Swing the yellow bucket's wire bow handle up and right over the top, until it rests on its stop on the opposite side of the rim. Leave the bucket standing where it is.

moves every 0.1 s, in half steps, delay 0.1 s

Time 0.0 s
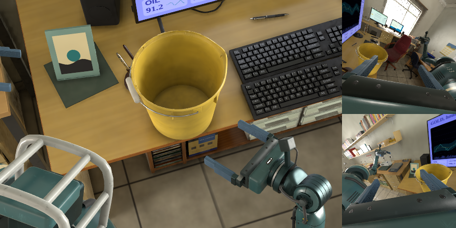C562 R516778383423517561563513576110e554829304 L395786438599516495500474403110e325832392

hold
R499506503501500497500
R496516506506500493496
R490530512511500489500
R487544518518502485492
R483556523520502480500
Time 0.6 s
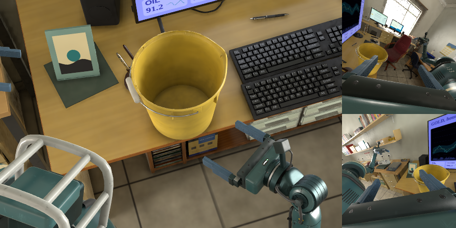C562 R514782385424518563564504577102e553831304 L395786438599516495500474403110e325832392

R480566527523502476489
R479570529525502476500
R479572529525502476484
R479572529523502476500
R479572529523502476481
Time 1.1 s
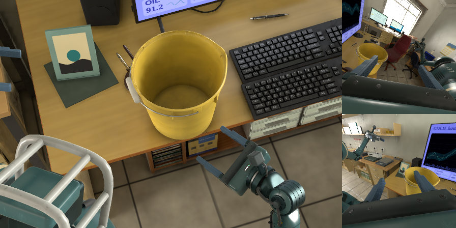C562 R509800392429518568563473573074e545843303 L395786438599516495500474403110e325832392

R477570530525502476500
R478570532525502476481
R478570532523500476500
R478568532523500476484
R478566532525502476500
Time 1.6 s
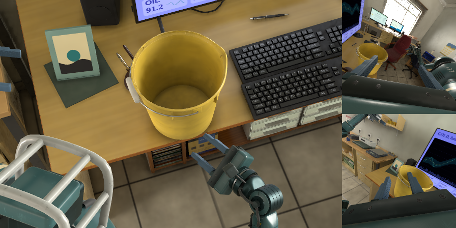C562 R503819401434517573554444563041e535854301 L395786438599516495500474403110e325832392

R478564532524504474489
R477562530524502474500e455530500
R477560530525502476497
R478556532523502476500
R478552532523502476500
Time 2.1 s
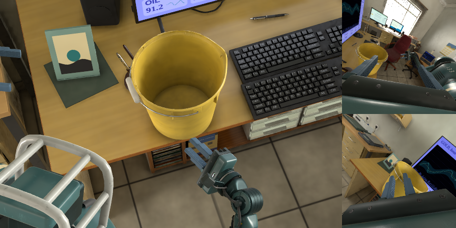C562 R496836410439514578540420545022e523862300 L395786438599516495500474403110e325832392

R478548532525502476500
R479546529525502476500
R479540529525502476500
R479534529525502476500
R481528529523502476500
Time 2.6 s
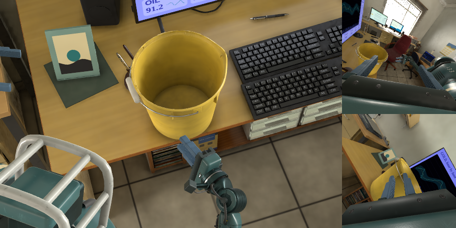C562 R491848418443508582520405524022e514867302 L395786437599516495500474403110e325832392

R481524529523502476500
R483518528523500476500
R484512525521500477500
R488506519517502483500
R492502514513502489500
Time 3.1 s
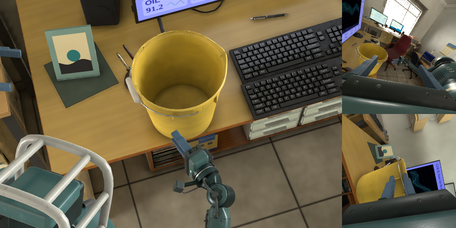C562 R486853425445503583500400503022e508869306 L395786438599516495500474403110e325832392

R496500506508500493500
R499500503503500497500
hold
R500500500
hold
R498500505
R495500515
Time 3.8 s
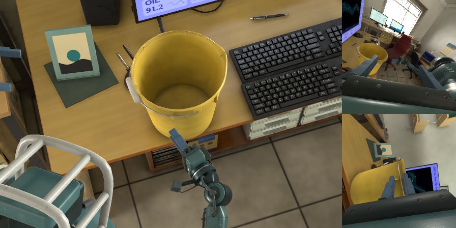C562 R485853427445501584495400498022e506869308 L395786438599516495500474403110e325832392

R492500524
R489500534
R487500539
R487500539498500501500e486498537
R487502533
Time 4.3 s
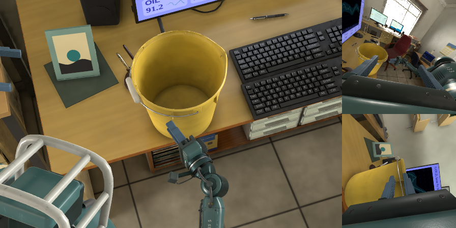C562 R483853434445501584495400498022e505869315 L395786438599516495500474403110e325832392

R490502525
R493500515
R498498505501500502500
hold
R500502500500500500477
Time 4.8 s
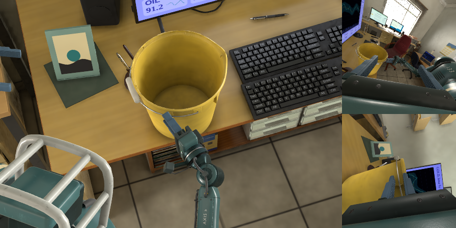C562 R480853440445501583496400499022e503868320 L395786438599516495500474403110e325832392

hold
hold
hold
hold
hold
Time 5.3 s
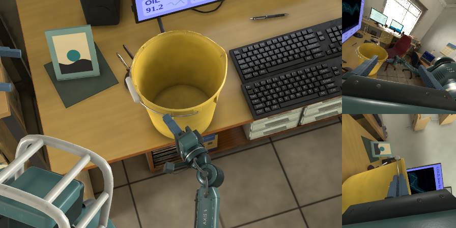C562 R480853440445501583496400499003e503868320 L395786438599516495500474403110e325832392

hold
R500496500498500505500
R500488500494500513500
R502482499491500522500
R503476501490500530500
R504474500489502532500
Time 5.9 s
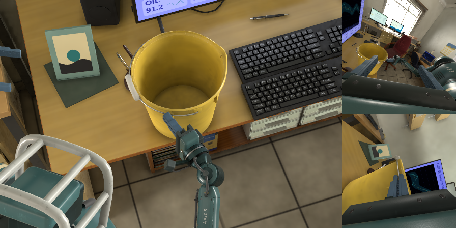C562 R481850440445499583508400504003e503868321 L395786438599516495500474403110e325832392

R505472502489502534500
R505476502490500531500
R505482502492500524500
R503488503495500515500
hold
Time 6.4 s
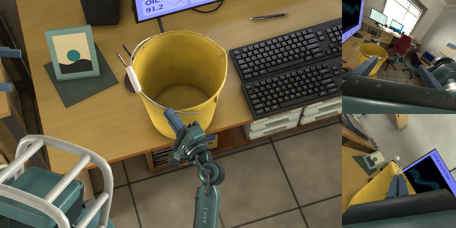C562 R482844440446492584534407513003e502868322 L395786438599516495500474403110e325832392

hold
R500500500
R502496499500502506500
R504490500499502513500
R507486502494500519500
R510482503490500525500
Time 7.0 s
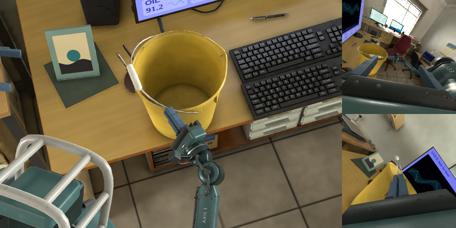C562 R482843440447490584539409514003e501868322 L395786438599516495500474403110e325832392

R512480504489500532500e489500506
R515478505489502534500e486500508
R515480507487502535500e490500508
R518480508488500537500
R520482507488500537500
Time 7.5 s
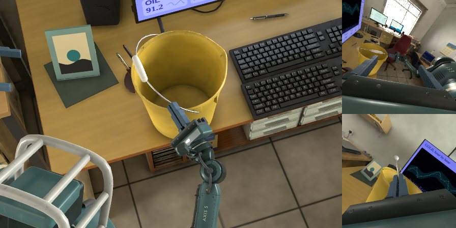C562 R486838442451485586563426523003e499868323 L395786437599516495500474403110e325832392

R522484509487500535500
R522484509487502535500
R524486508488502537500
R524490508488500537500
R525492510486500535500
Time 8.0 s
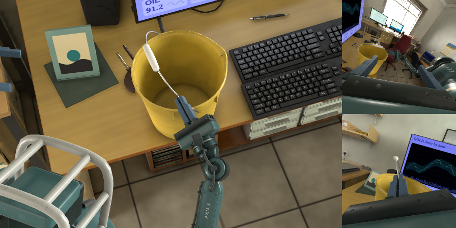C562 R491833444457479588583453530003e498868325 L395786437599516495500474403110e325832392

R527494509486500535500
R527496509486502535500e492500507
R527498509486502535500
R527502509486500535500
R527504509487500535500
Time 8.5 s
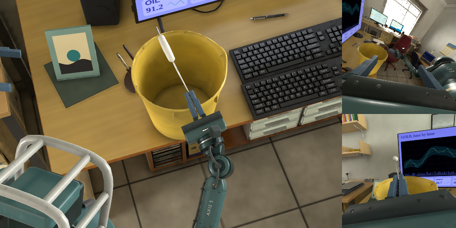C562 R498830446464477590593487534003e498867328 L395786437599516495500474403110e325832392

R525506510487502535500
R525510510486502535500
R525512510484500536500
R524514508486498535500
R522518509486498535500
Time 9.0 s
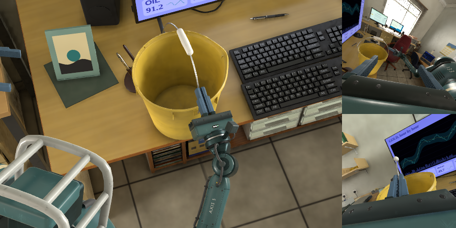C562 R505830449472477593592522533003e498867330 L395786437599516495500474403110e325832392

R521520509486500535500
R521522509485500533500
R519522510485498533500e496498506
R518522508486498535500e494498507
R516522509486498535500e496498506
